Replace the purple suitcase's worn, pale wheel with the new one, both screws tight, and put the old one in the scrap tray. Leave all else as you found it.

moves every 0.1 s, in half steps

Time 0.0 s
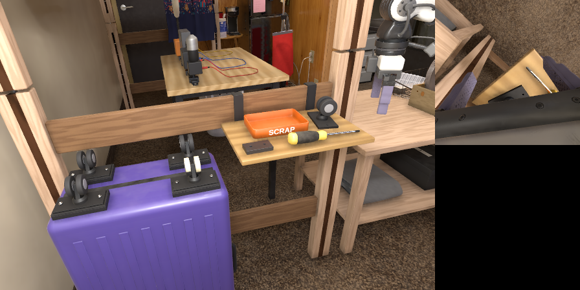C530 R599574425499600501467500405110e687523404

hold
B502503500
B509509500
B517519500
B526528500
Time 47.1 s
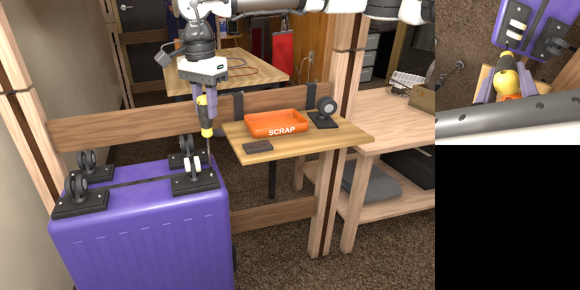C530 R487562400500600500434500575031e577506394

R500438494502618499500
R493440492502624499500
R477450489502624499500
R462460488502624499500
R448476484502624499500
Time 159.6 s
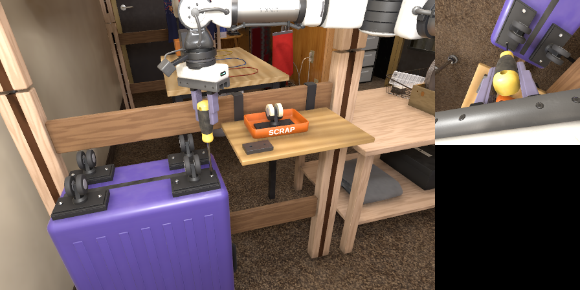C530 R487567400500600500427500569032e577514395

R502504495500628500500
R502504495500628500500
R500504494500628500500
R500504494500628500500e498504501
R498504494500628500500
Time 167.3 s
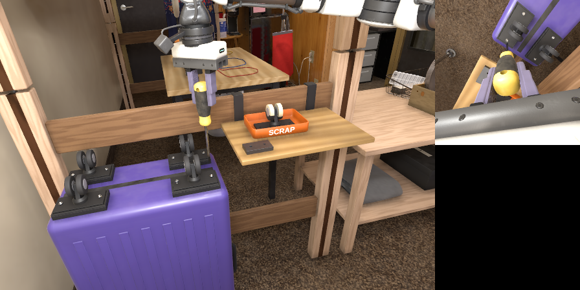C530 R485554400500600500410500544032e576510394

R442438491498392501500
R416466485500388500500
R402488481500382500500
R415518481500388500500
R438546486500398500500
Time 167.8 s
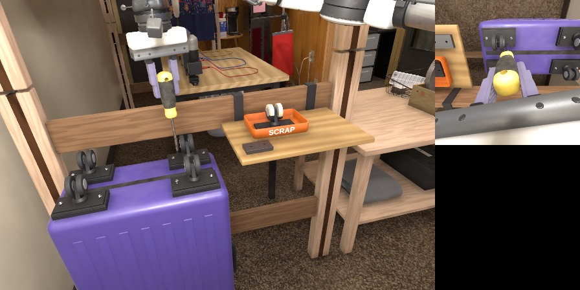C530 R465550396501600500413500451032e555506383

R466568493501404502500
R483574495499408503500
R497558499500434500500
R499532498500462500500
R499510498500484500500
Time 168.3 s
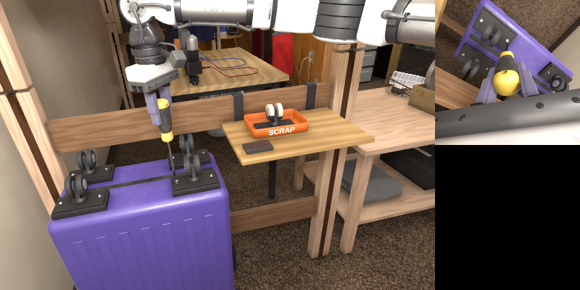C530 R462563395500600500453500412032e551514381

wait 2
R500500500
hold
R503504497
R507508495
R507510495
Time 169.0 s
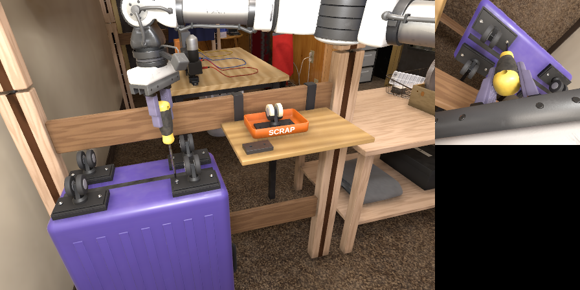C530 R463565394500600500455500411032e552514382

R504508499
R500510500
R500512500
hold
hold
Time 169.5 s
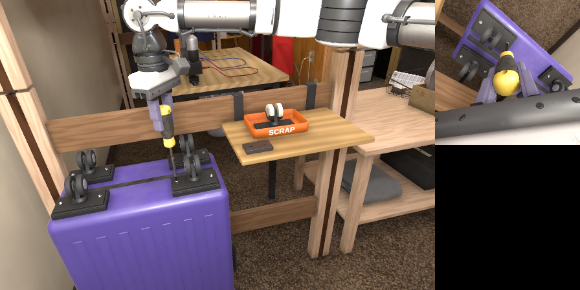C530 R463566394500600500455500411032e552515382

hold
R501504502500548500500
R503504503500594500500
R504504505500620500500
R505504502500622500500
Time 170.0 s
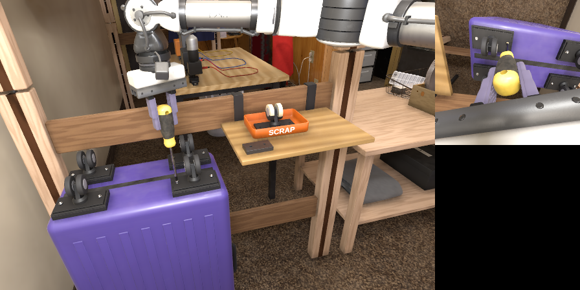C530 R464566395500600500411500454032e553515383

R504504501500624500500
R506504500502624499500
R506504498502624499500e506506504
R506504498500624500500
R503504497500624500500
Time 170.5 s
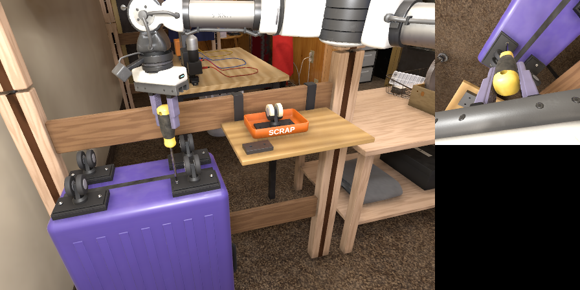C530 R465566395500600500417500556032e555516384

R503504497500624500500
R502504495502622499500
R502504495500622500500
R500504494500624500500
R500504494500624500500
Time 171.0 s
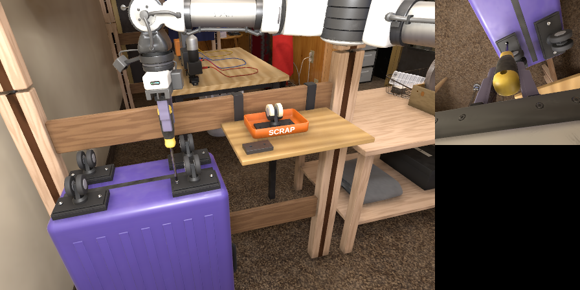C530 R465566394500600500499500600032e556515385

R498504494500624500500
R498502494500624500500e497506499
R496502495500622500500
R494502496500622500500
R495502498500622500500
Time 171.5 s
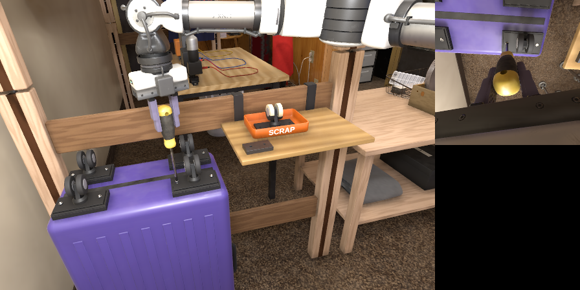C530 R465567393500600500593500538032e555516384

R495502498500622500500
R494502500500622500500
R494502500500622500500
R494502502500624500500
R494502502500622500500e492508496
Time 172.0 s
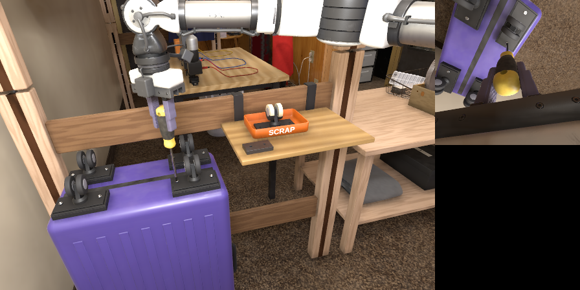C530 R463567393500600500584500445032e553515383

R497502503500622500500
R497502503500614500500
R499498503500576500500
R500494500500524500500
R501492497500456500500
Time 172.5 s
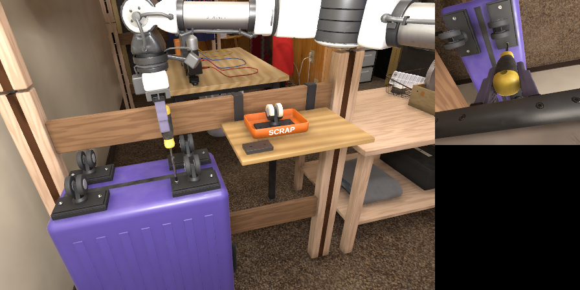C530 R463566393500600500527500404032e552516382

R503490497498406501500
R503494497498380501500
R503498497498376501500
R504500499500374500500
R506500498500374500500
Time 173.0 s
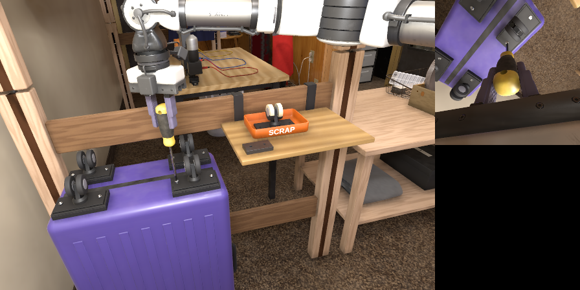C530 R464566393500600500597500475032e553515383

R506500500500374500500
R506500500498376501500
R505500502498376501500
R505500502500374500500
R503498503500374500500
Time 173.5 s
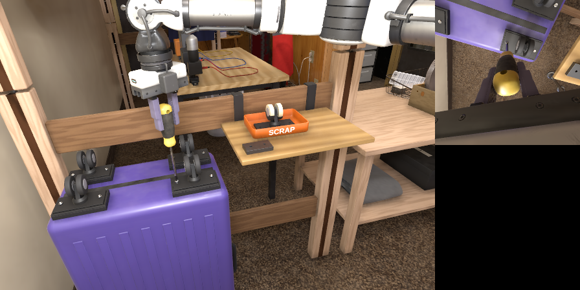C530 R465566393500600500566500575032e555515384

R504498505500374500500
R502500506498374501500
R500500506498374501500
R498500505500374500500
R498500505500374500500e497504497
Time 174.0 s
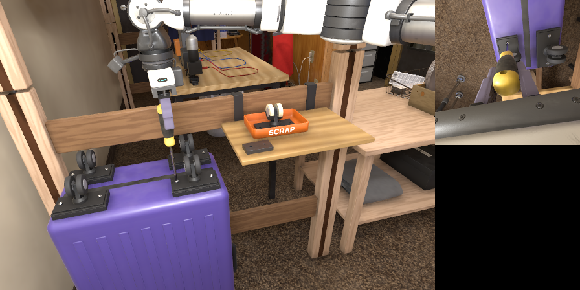C530 R465566394500600500462500593032e555515384

R498500505500376500500
R498500505497376499500
R496496501500374500500
R496500501500374500500
R494500500500374500500
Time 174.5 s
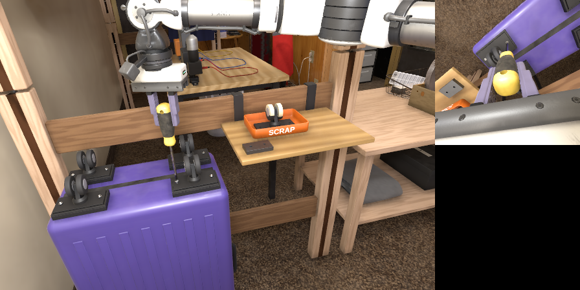C530 R464566395500600500400500509032e554515384

R494502500497382499500
R496506499498422501500
R500510500500468500500
R500508500
R500504500
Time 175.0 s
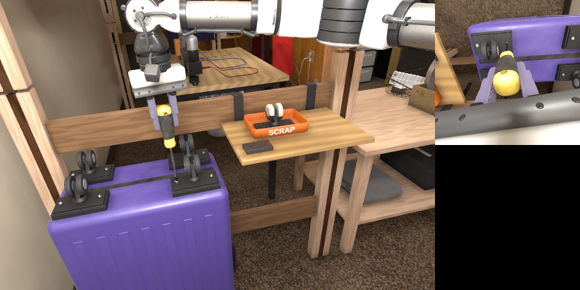C530 R464567395500600500407500464032e553516383

hold
hold
R503504501500550500500
R504504501500598500500
R506504500502624499500
R506504498502626499500e506508504
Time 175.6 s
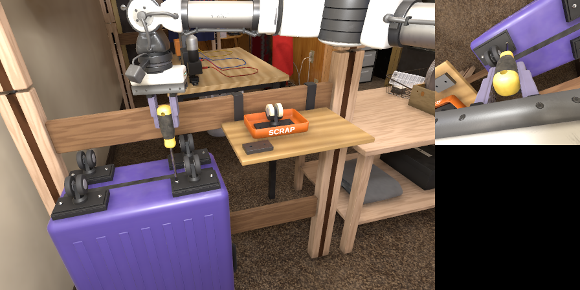C530 R464567395500600500401500516032e554515384

R506504498500628500500
R505504496500628500500
R503504497500628500500
R502504495500628500500
R501504496500628500500
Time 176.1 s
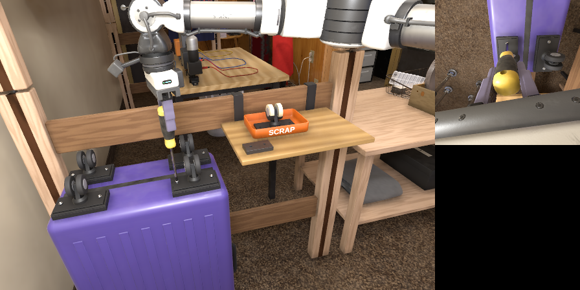C530 R465567394500600500470500595032e555516384

R500504494500628500500
R498504494500628500500
R498504494500628500500
R496504495500628500500
R494504496500628500500e495508498
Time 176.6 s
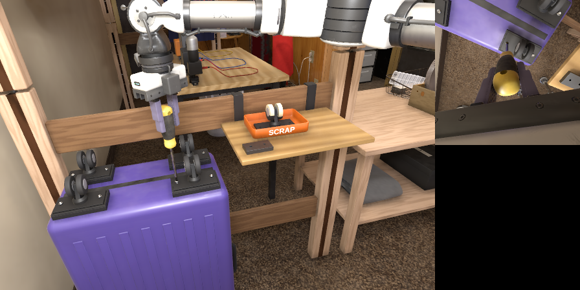C530 R465567393500600500572500569032e555515384

R495504498500628500500
R495504498500628500500
R494504500500626500500
R494504500500626500500
R494504502500628500500
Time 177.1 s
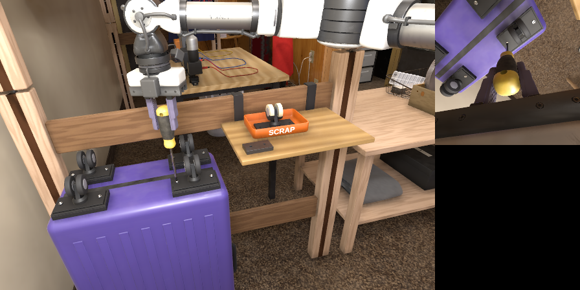C530 R464567393500600500595500467032e553516383

R494504502500628500500
R495504504500628500500
R498502505500620500500
R499498503500580500500
R500494500500526500500
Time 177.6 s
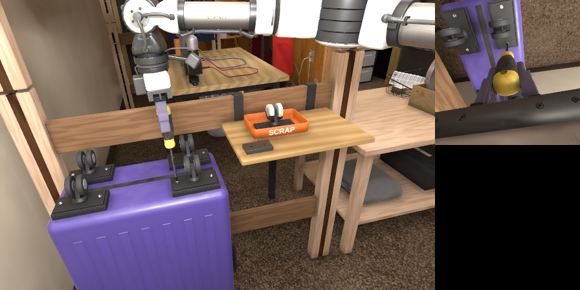C530 R463567394500600500525500403032e553516382

R501492497500458500500
R501492497498406501500
R503496497498380501500
R503498497500376500500
R505500496500374500500
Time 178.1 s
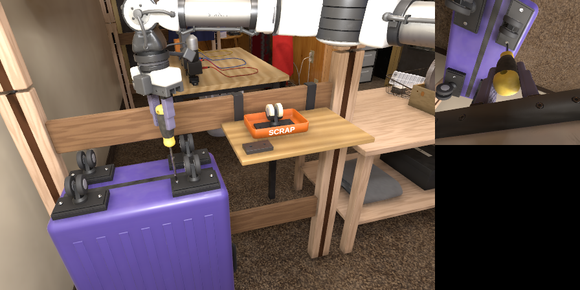C530 R463566393500600500583500444032e553515383

R506500498500374500500
R506500500498374501500
R504500501498374501500e506508504
R505500502500374500500
R505500502500376500500
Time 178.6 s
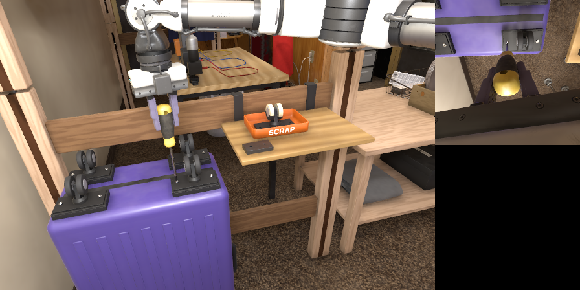C530 R465566393500600500592500540032e555516384

R503498503500376500500
R503498503498374501500
R502500506498374501500
R500500506498374501500
R499498504500374500500
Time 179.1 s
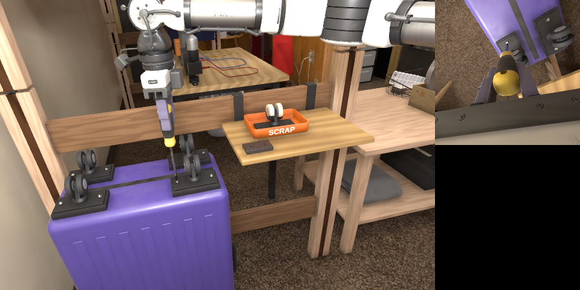C530 R465566394500600500496500600032e555515385

R499498504500374500500
R498498505500374500500
R496500506498374501500
R495500504500374500500
R494500502500376500500
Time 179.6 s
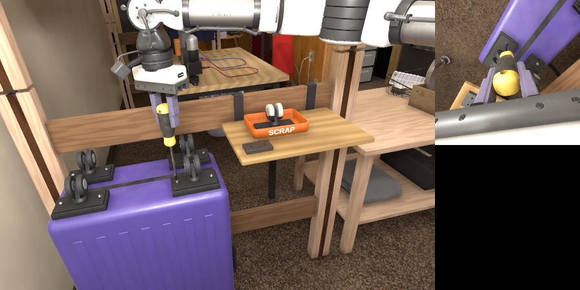C530 R465566395500600500409500541032e555515384

R494500500500376500500
R496500499499382498500
R497506499500422500500
R499510498500468500500
R500510500
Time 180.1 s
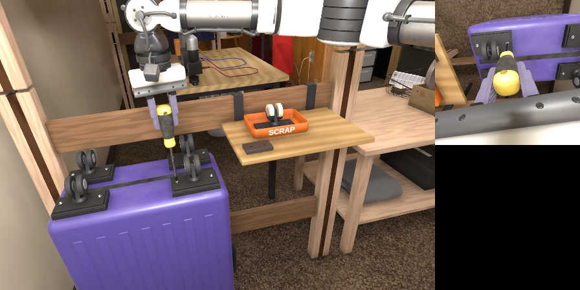C530 R464567395500600500406500465032e554515383

hold
hold
R503504501500548500500e505510502
R504504501500598500500
R506504500500624500500
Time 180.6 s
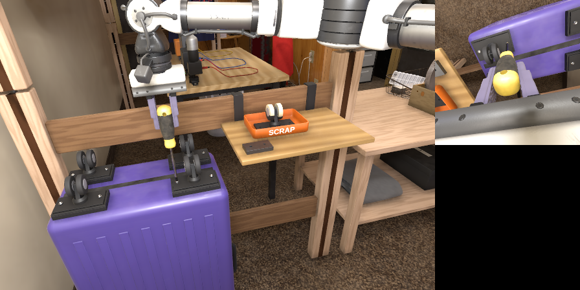C530 R464567395500600500400500495032e554516383

R506504498500626500500
R506504498500628500500
R503504497500628500500
R502504495502628499500
R502504495502628499500
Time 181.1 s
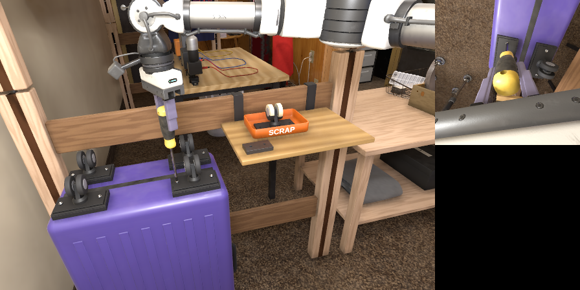C530 R465567394500600500450500587032e555516384

R502504495500628500500
R501504496500628500500
R498504494500626500500e496508499
R498504494502626499500
R497504497500628500500
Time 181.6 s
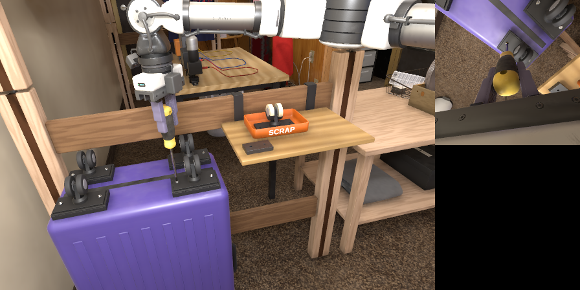C530 R465567393500600500555500584032e555516384

R497504497500628500500
R495504498500626500500
R495504498502626499500
R494504500500626500500
R494504502500628500500
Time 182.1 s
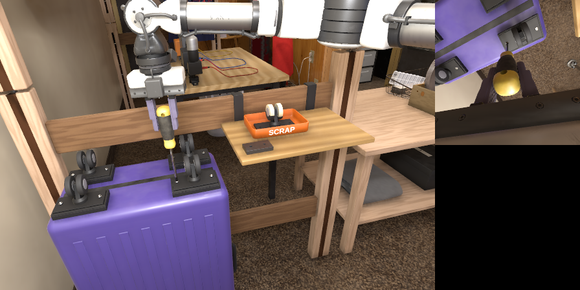C530 R464567393500600500599500489032e554516383

R494504502500628500500
R496504501502626499500
R497504503502626499500
R498504505500618500500
R499500504500578500500
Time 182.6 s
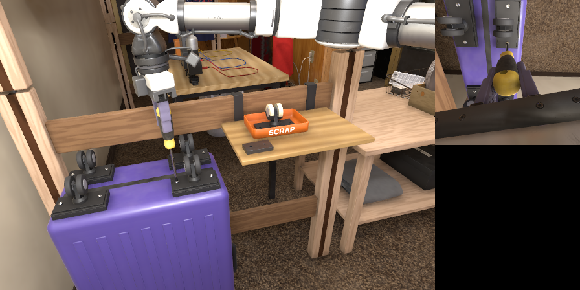C530 R463567393500600500536500407032e552516383

R500496500500524500500
R501492497500458500500
R501492497500408500500e504504501
R503494497498380501500
R503498497498374501500
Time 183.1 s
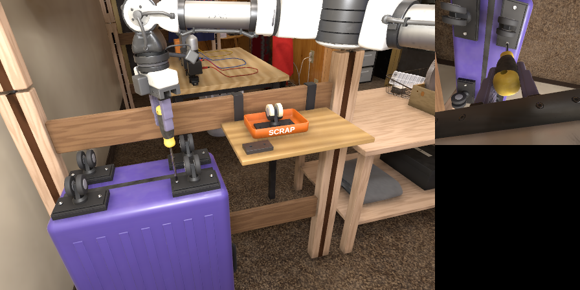C530 R463566393500600500570500428032e553516383

R503498497500374500500
R506500498500376500500
R506500498500376500500
R506500500498374501500
R505498502498374501500
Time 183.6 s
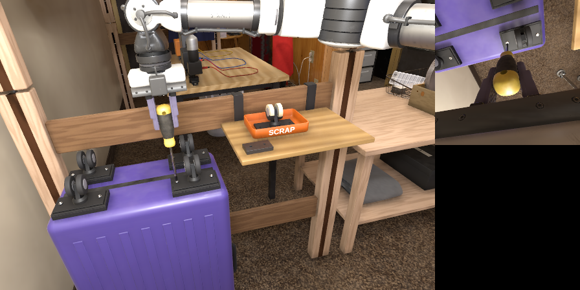C530 R464566392500600500596500529032e554516384

R504500505500374500500
R504500505500374500500
R503500503500374500500
R502498506498376501500
R502498506498376501500
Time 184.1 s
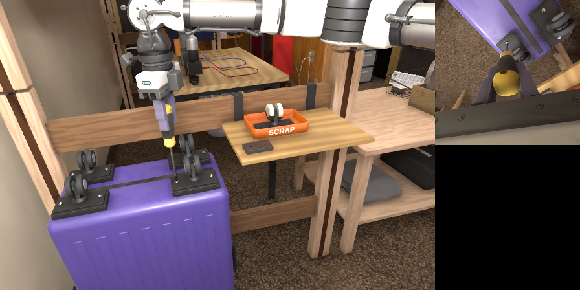C530 R465566394500600500517500599032e555516384

R500500506500374500500
R498500505500374500500
R497500503500374500500
R497500503500374500500
R497500503500374500500
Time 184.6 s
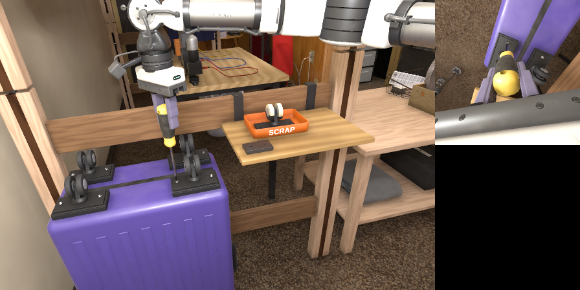C530 R465566395500600500427500568032e555515384

R494500502497374499500
R494500500497374499500
R494500500500382500500
R497506499500424500500
R500510500500468500500
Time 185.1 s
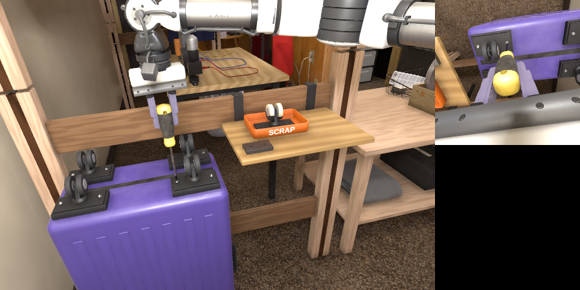C530 R464566395500600500406500467032e553515383

R500510500
hold
hold
R503504501500550500500
R504504501502600499500e508508504
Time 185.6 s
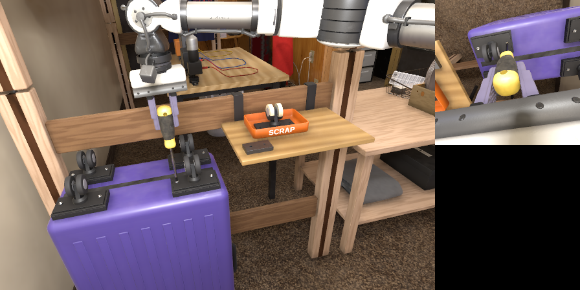C530 R464567395500600500401500484032e553516383

R506504500502626499500
R506504498502626499500
R506504498500628500500
R503504497500628500500
R503504497500628500500
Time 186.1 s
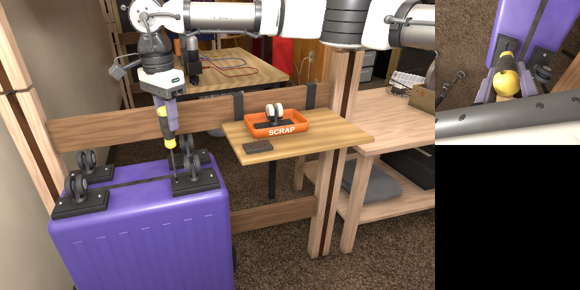C530 R465567395500600500441500580032e555516384

R502504495502628499500
R502504495500628500500
R501504496500628500500
R499504496500628500500e496508499
R498504494502628499500
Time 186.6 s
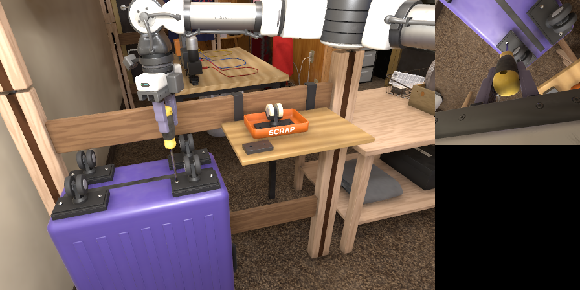C530 R465567393500600500545500589032e555516384

R496504495502630499500
R497504497500630500500
R495504498500628500500
R496504499500628500500
R494504500500628500500
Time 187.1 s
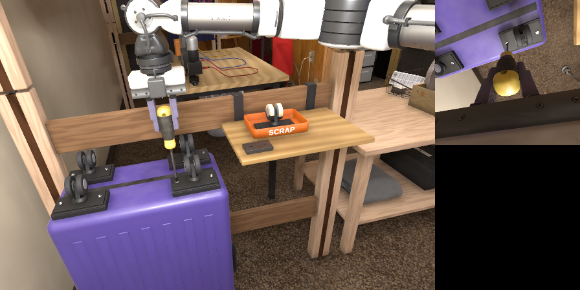C530 R464567393500600500600500499032e554517384

R494504502500628500500
R494504502502628499500
R494504502502628499500
R495504504502628499500
R498504505500620500500e497506499
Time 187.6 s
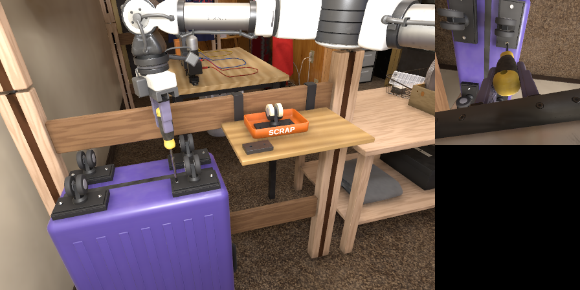C530 R463567393500600500545500411032e552516382

R499500504500580500500
R501496502500526500500
R502494499500460500500
R503492497500408500500
R502494495500380500500
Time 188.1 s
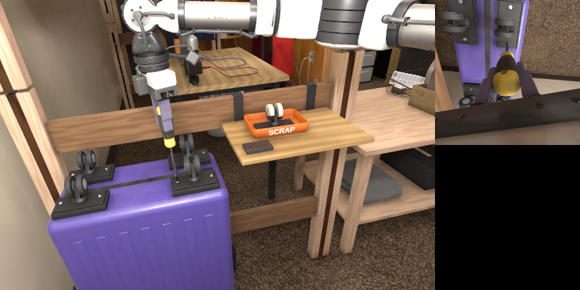C530 R463567393500600500551500414032e553516383

R502498495498374501500
R503500497498374501500
R506500500498376501500
R506498500500376500500
R506498500500374500500
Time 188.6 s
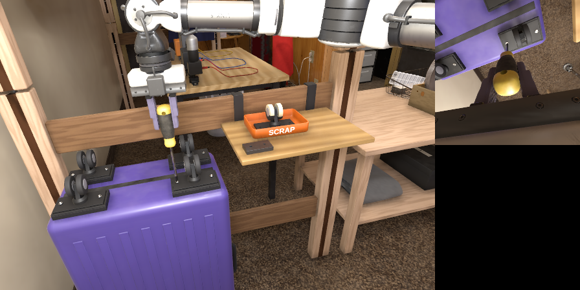C530 R464566393500600500598500518032e554516384

R504498501500374500500
R503500503498374501500e503510503
R503500503498374501500
R504500505498374501500
R502500506500376500500
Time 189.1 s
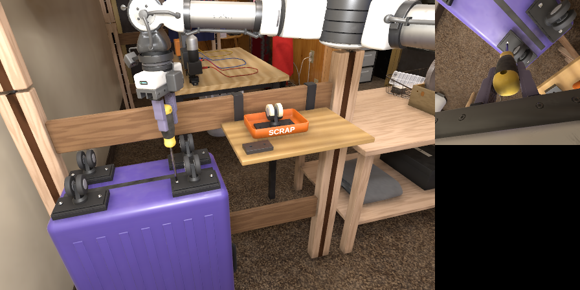C530 R465566393500600500528500596032e555517385

R500500506500376500500
R499500504500374500500
R499500504500374500500
R498500505498374501500
R495500504498374501500
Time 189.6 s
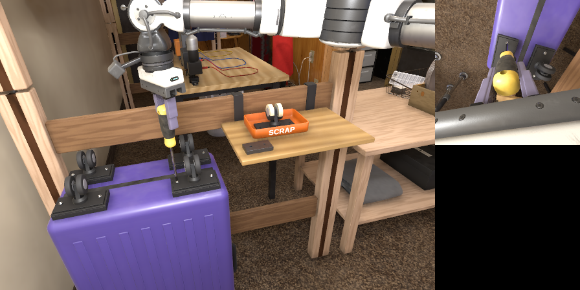C530 R465566395500600500435500576032e555516384

R495498504500374500500
R496498501500374500500
R496498501499374498500
R496500499499382498500
R496506499500424500500
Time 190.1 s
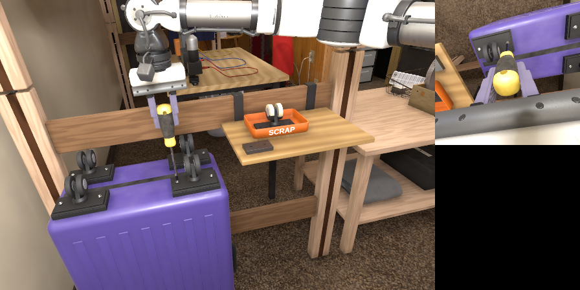C530 R464566395500600500402501478032e553515383

R497510499500468500500
R500510500
R500504500500500500500
hold
hold
R503504501500550500500
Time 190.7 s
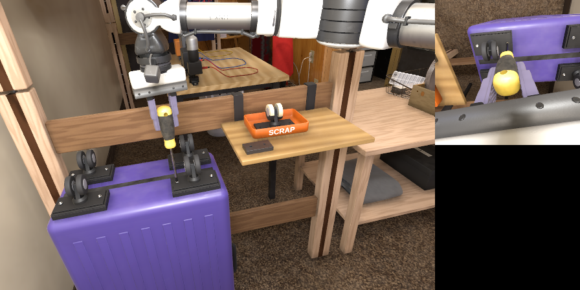C530 R464567395500600500406500467032e553516383

R504504501502598499500
R506504500502624499500e506508504
R506504498502626499500
R506504498500628500500
R505504496500628500500
